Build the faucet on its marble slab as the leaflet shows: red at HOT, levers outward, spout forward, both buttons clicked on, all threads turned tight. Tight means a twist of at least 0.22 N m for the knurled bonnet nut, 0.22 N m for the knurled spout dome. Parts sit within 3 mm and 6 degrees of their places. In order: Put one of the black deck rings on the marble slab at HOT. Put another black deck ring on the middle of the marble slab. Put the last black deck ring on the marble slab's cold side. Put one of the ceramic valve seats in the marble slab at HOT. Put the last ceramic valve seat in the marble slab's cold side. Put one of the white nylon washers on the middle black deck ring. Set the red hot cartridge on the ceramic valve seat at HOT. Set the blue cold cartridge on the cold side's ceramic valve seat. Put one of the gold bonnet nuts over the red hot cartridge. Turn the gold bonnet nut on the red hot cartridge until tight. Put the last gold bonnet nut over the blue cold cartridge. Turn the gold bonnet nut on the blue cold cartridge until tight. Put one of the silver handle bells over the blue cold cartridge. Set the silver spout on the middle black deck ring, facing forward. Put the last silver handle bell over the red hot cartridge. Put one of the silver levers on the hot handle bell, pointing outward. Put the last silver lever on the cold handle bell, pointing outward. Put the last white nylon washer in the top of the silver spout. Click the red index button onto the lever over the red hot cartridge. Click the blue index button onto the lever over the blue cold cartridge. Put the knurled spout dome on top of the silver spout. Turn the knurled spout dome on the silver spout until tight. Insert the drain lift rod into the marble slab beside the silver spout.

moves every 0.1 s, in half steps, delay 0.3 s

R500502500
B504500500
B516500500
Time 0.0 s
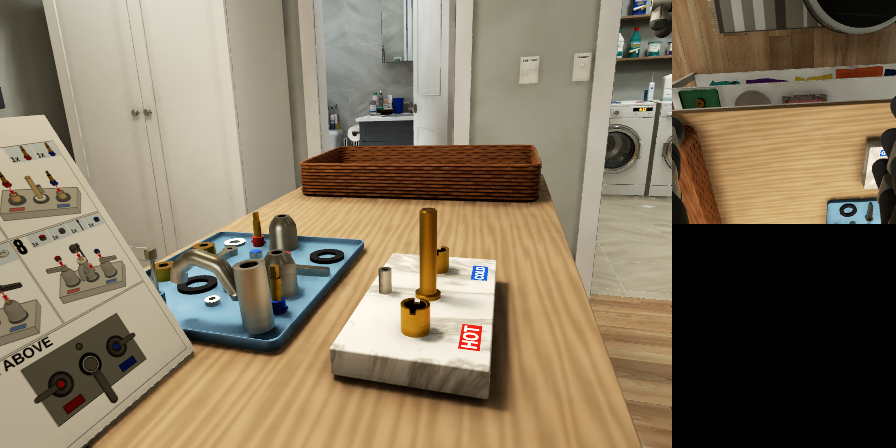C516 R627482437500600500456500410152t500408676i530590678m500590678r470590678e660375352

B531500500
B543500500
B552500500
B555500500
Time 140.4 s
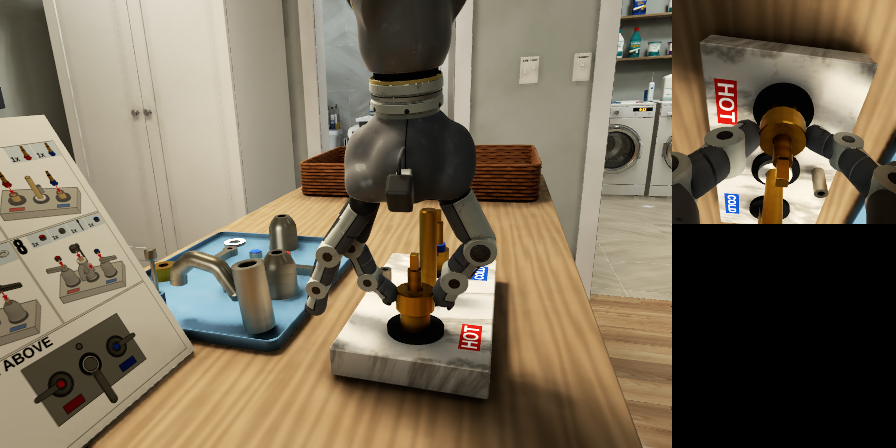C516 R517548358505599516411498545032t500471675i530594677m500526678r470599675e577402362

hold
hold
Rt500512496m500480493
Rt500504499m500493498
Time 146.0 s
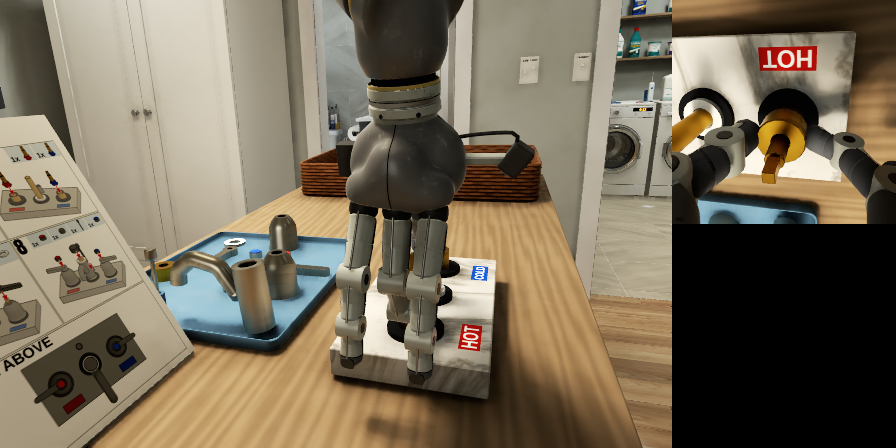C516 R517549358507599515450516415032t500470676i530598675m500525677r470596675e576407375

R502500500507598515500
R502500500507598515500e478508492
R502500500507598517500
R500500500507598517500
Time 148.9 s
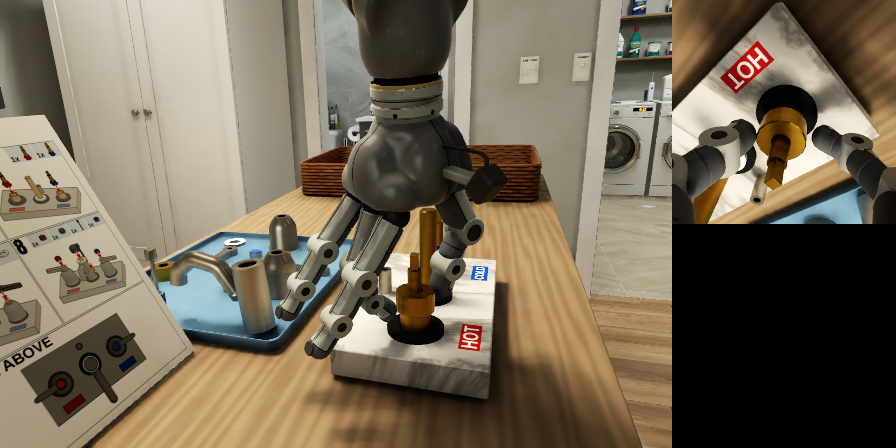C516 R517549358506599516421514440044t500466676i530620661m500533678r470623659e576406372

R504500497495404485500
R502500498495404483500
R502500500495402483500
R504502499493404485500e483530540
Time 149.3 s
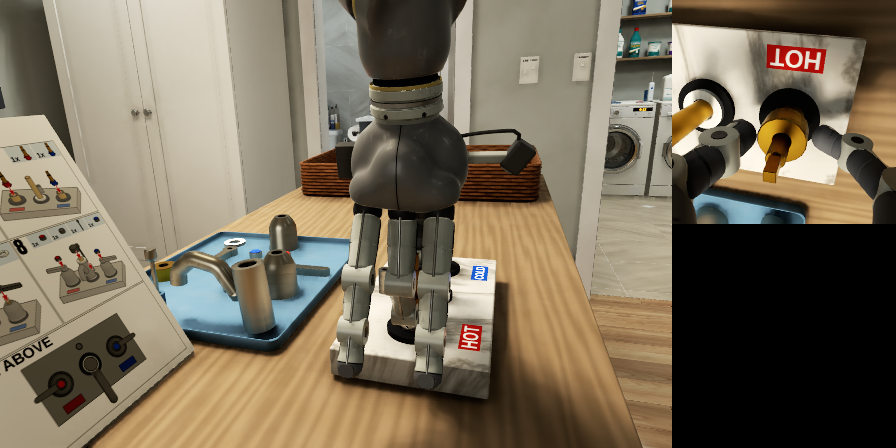C516 R517549358506599516478517404044t500466676i530623658m500533678r470625657e576408377

R504502499493406485500
R504500499495406485500
R502500498496406487500
R502502498496434489500
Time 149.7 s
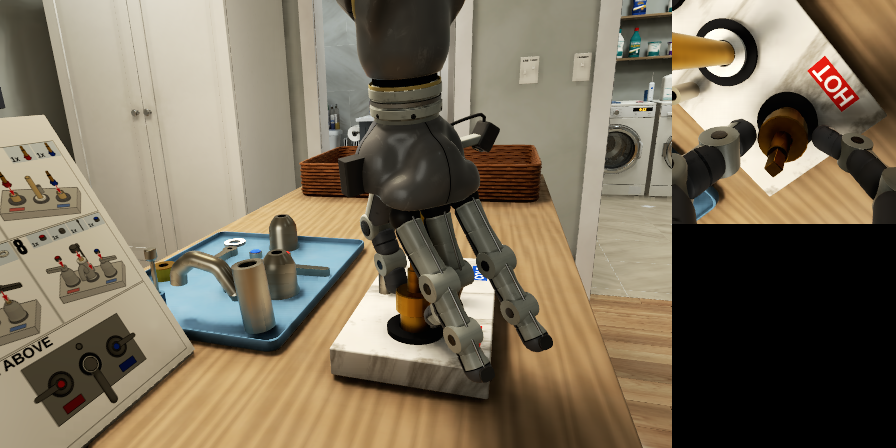C516 R518549358507598516559509420044t500466676i530623658m500533678r470625657e576411383

R502502500499472494500e481524522
hold
hold
Rt500501500
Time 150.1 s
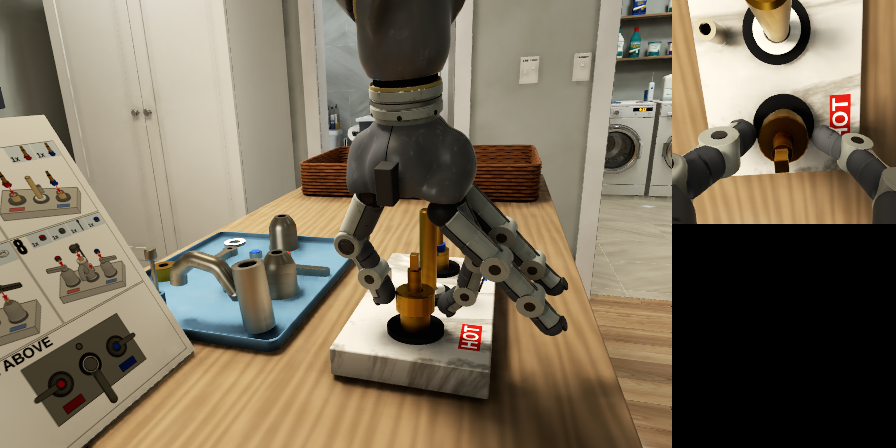C516 R517550358507598517591501458044t500466676i530623658m500533678r470625657e575413386

Rt500505500m500495500
hold
Rt500505500
Rt500502500m500495500
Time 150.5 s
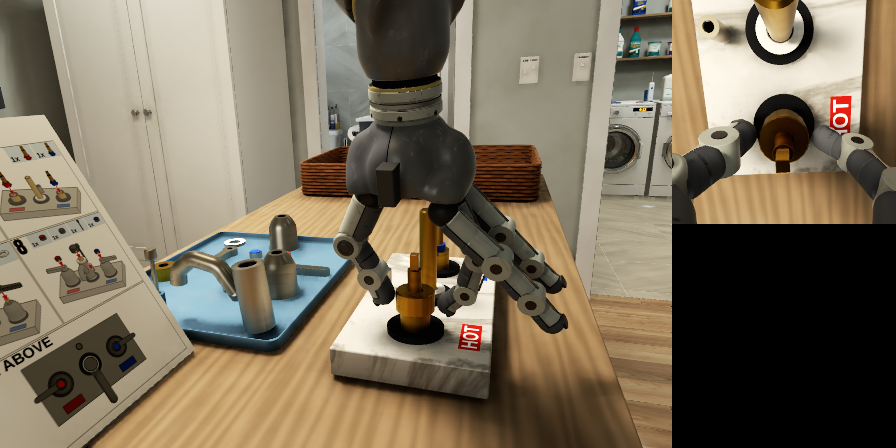C516 R517550358507598517591501458042t500467676i530623658m500532678r470625657e575413386

Rt500504499i500501499m500495499
Rt500510497i500498502m500485496r500494505
Rt500517494i500494505m500476491r500493506
Rt500518494i500491507m500475490r500492506
R502500498501526506500t500518494i500491507m500474490r500492506
R502500498504566511500i500494504r500492506
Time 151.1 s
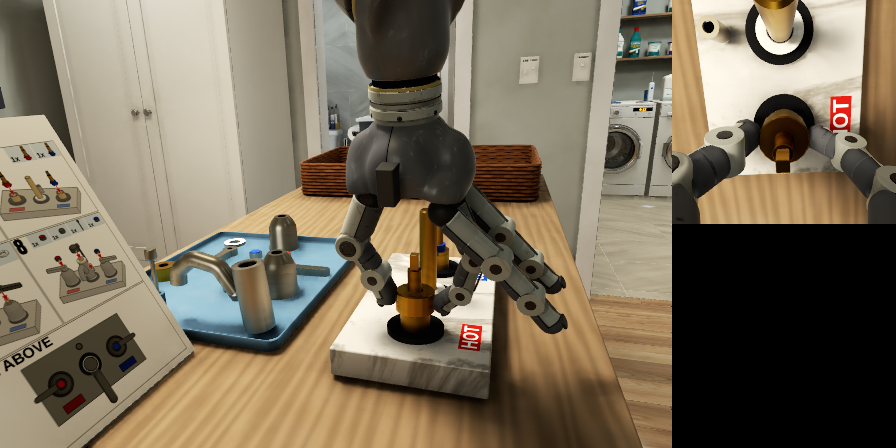C516 R517549358507598517591501458034t500470676i530622659m500528678r470623658e575413386

R502498498505588515500i500498502r500492505
R502498498505596517500i500499500r500492505e485504495
R502498498507598517500t500519494m500475491r500492505
R500500498507598517500i500498501m500476492r500492505
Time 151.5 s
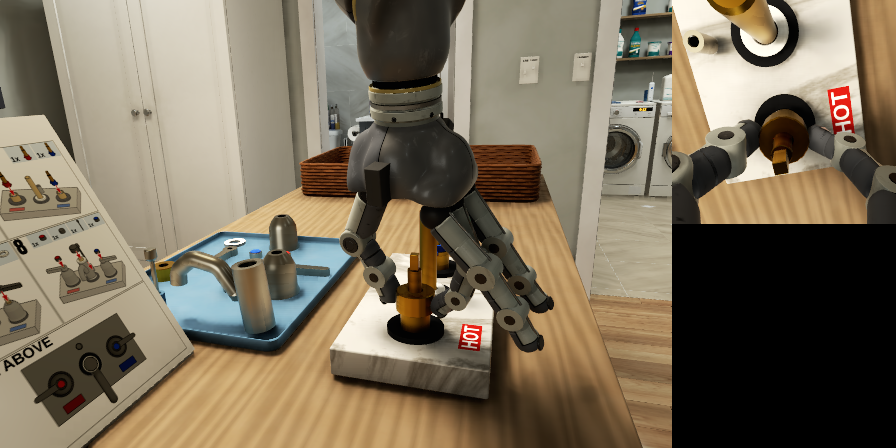C516 R517550358507598516578505437032t500471676i530609670m500526677r470613666e575412384

R500498498507598517500i500494504r500492505
R500498500507598519500i500493504r500493503e486504488
R500500500509598517500i500496502
R500498500509598517500
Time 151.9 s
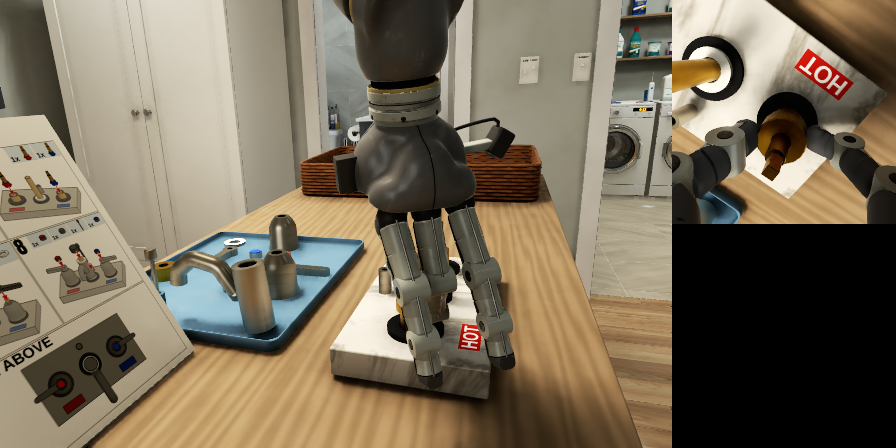C516 R517550358507599515512514402032t500470676i530607670m500525676r470603672e575409380

R500500500509598517500t500520493i500498501m500477493r500498501
R502500500507598517500
R502498500507598515500e483508493
R502500500507598515500
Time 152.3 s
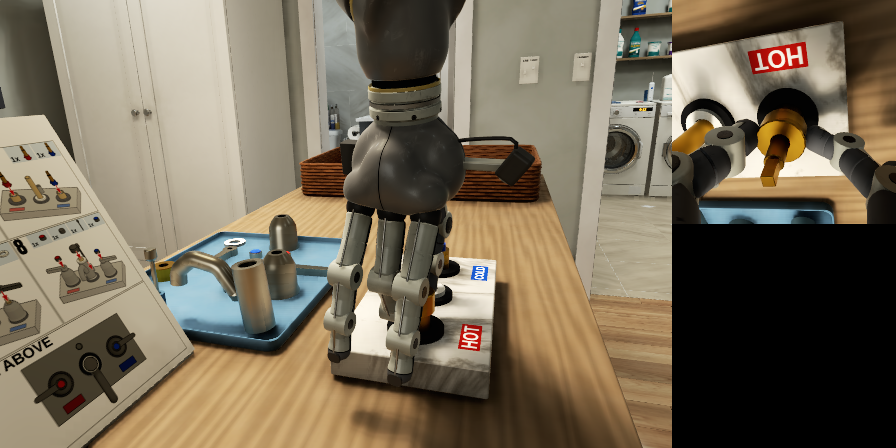C516 R517550358506599515439516423032t500470677i530601674m500525676r470596675e576407374

R502500500507598515500
R502500500507598517500
R500500500507598517500
R500500500507598517500
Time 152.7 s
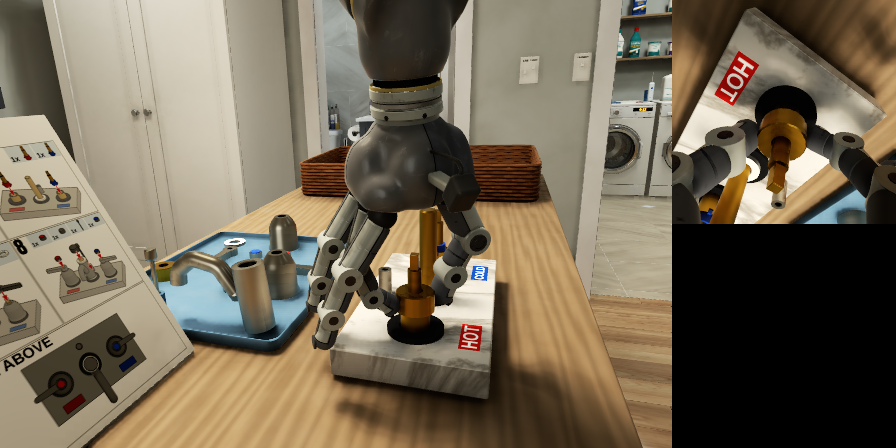C516 R517550358506599515401507489032t500470676i530599675m500525677r470595676e576405369

R500500500504574513500i500499500m500475490e480510502
R500500500503534508500
Ri500498500
Ri500497501
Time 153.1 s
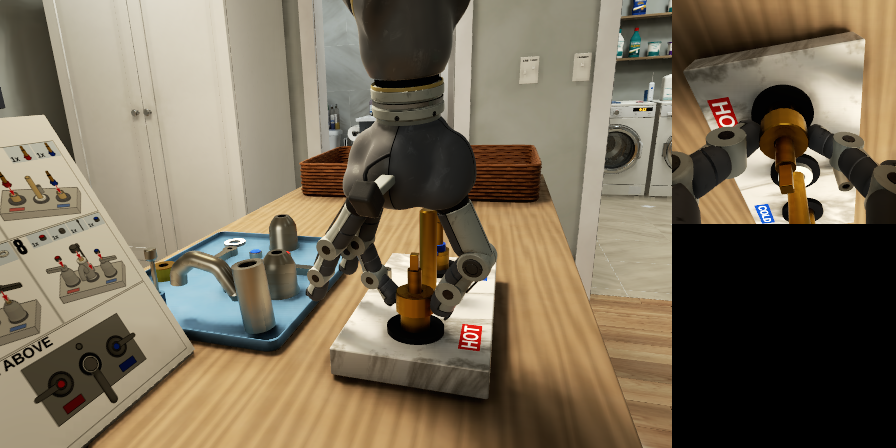C516 R517550358506599516421495561032t500472675i530599675m500526678r470595676e576403362

hold
Rt500509498i500499500m500486496
Rt500501500i500502499m500500501
Rt500498500i500502499m500501500
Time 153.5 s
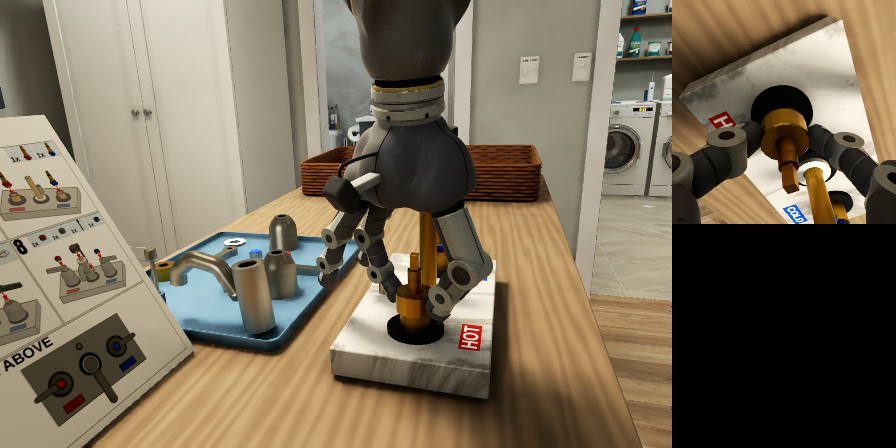C516 R518550358506599516432492573032t500472675i530596676m500527679r470595676e576403362

Rt500498500m500502500
R500502500500498500500t500497499m500504499
Rt500496499i500508496m500505499r500509496
Rt500496500i500515492r500519490
Ri500516490r500519489
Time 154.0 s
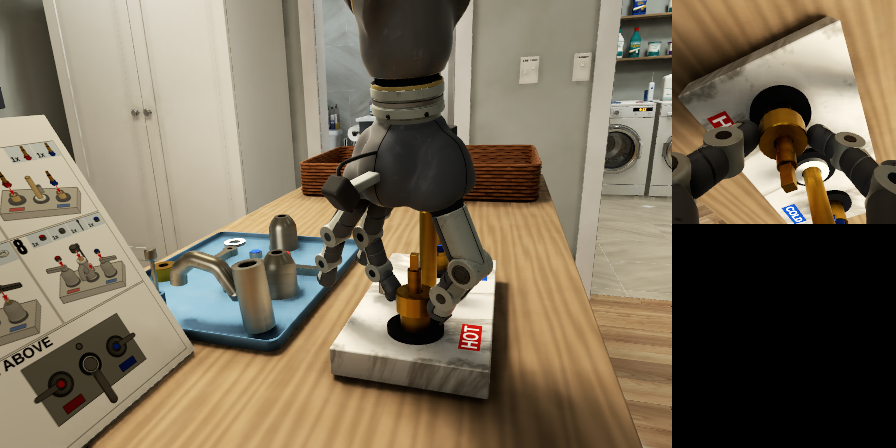C516 R517549358505599516431492572037t500468676i530597675m500529679r470595676e576403362

R504502499499478496500t500499501i500516489r500514490
R504502499496438490500i500513490r500509493
R502502498493410485500t500501500i500509493r500509492
R502502498495402483500i500505496m500499500r500507494
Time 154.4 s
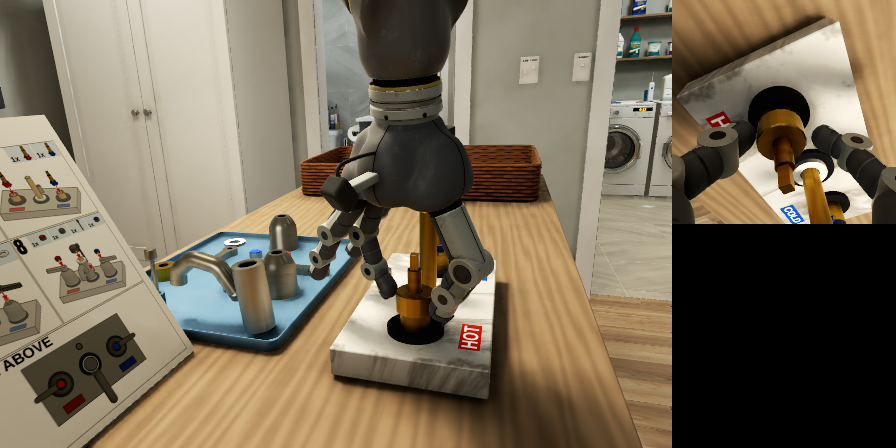C516 R517549358506599516429492570045t500465675i530612667m500533678r470613667e576403362

R502500498495402485500i500503498r500505496
R502500498493402485500e484524546
R504500499493402483500
R504502499495402483500
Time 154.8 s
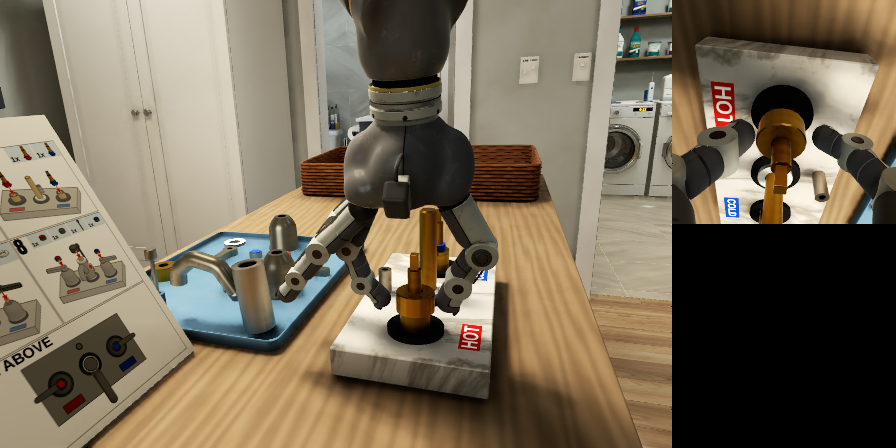C516 R517550358506599516401504510045t500465676i530624658m500533678r470623658e576404367

R502502498495402485500
R504502497495402485500e481528542
R504500499495402485500
R502500500493402483500
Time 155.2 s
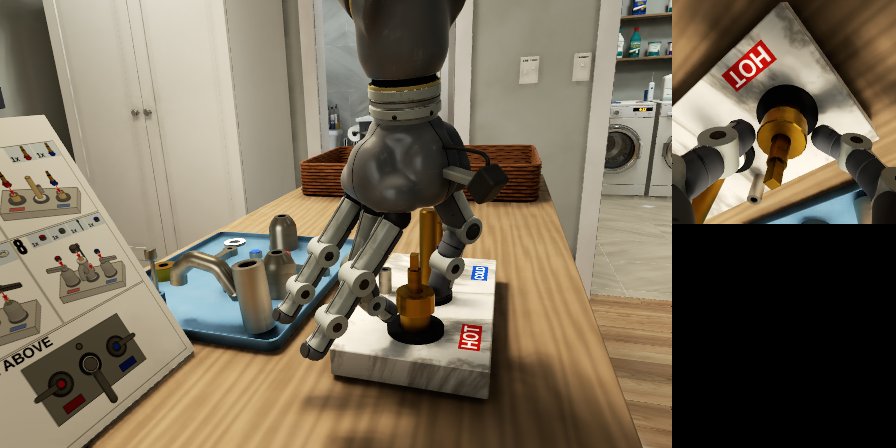C516 R517550358506599516423515438044t500465676i530625657m500532678r470625657e576406373

R504500497495402483500
R502502498495402485500
R504502497495404485500e481530540
R502500500495406485500
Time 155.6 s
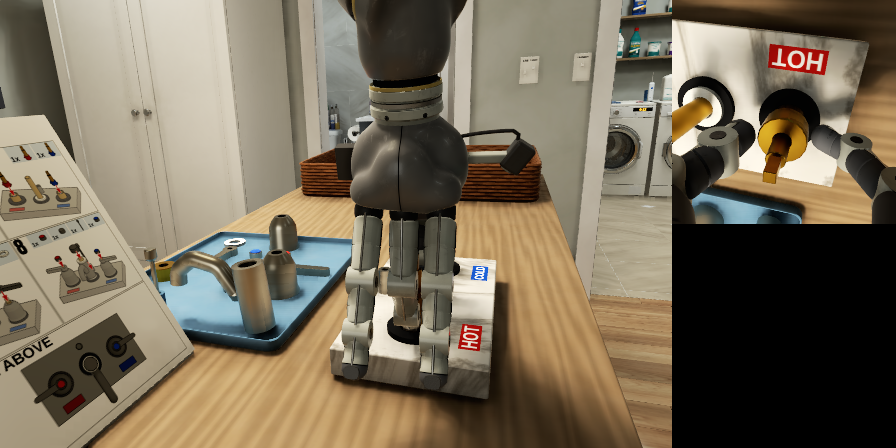C516 R517550358507599516491516402044t500465676i530625657m500532678r470625657e576409379

R502500500493406485500
R502500500493406485500
R504502499496422487500
R502502500499460494500
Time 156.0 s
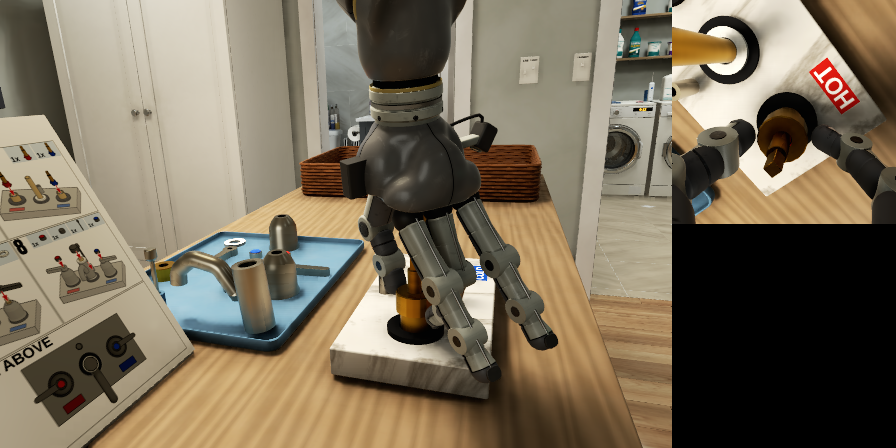C516 R517550358507598516555510417044t500465676i530625657m500532678r470625657e576411383

R502500498
hold
hold
Rt500505500m500495500
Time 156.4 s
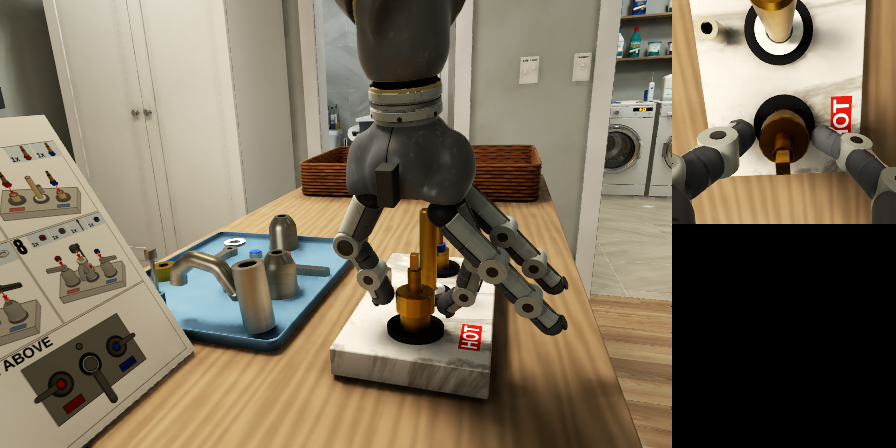C516 R517550358507598516591501458044t500465676i530625657m500532678r470625657e576413386

hold
Rt500505500m500495500
Rt500505500m500499500
Rt500504499m500492498
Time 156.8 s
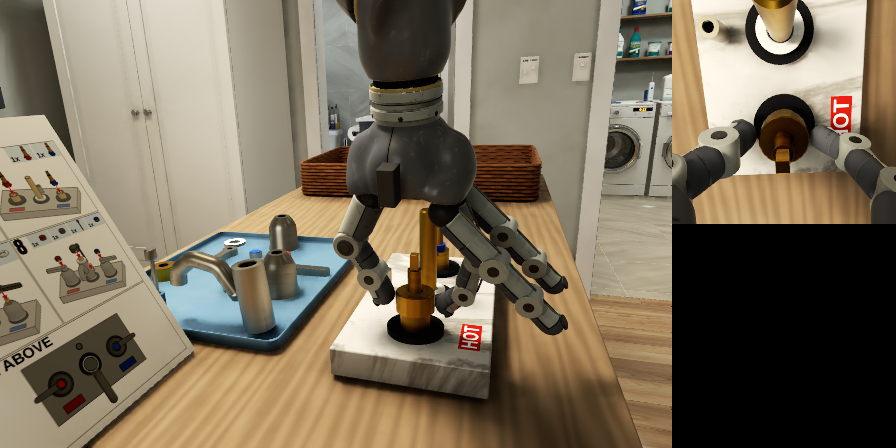C516 R517550358506598517591501458040t500467676i530625657m500530678r470625657e576413386

Rt500510497i500496503m500482494r500496503
Rt500516495i500492507m500473490r500492507
Rt500516494r500493506
R502500500500516502500t500517494i500492506m500473490r500492506
R502500498504552510500i500492506r500492506e483514507
R502500498505584515500i500492506r500492505
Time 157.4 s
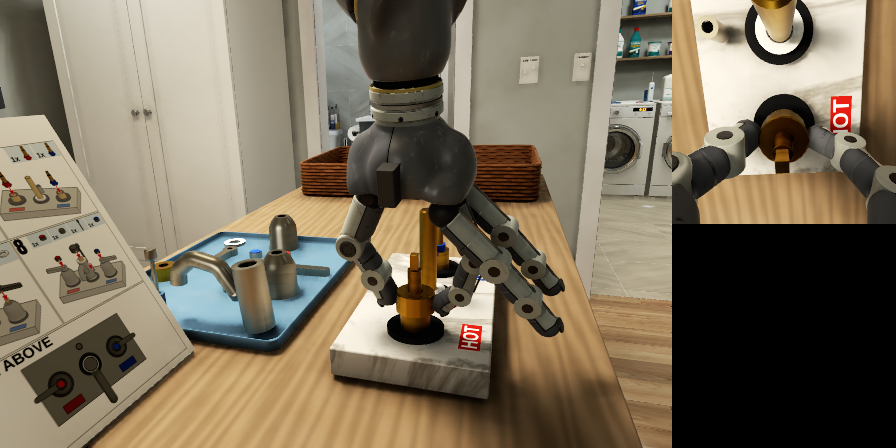C516 R517550358506598517591501458033t500470676i530621660m500527678r470621660e576413386

R502500498505596517500i500492505r500492505
R502500498507598517500i500495503r500492505
R500500498507598517500t500518494m500475491r500492505
R500498500507598517500i500496502
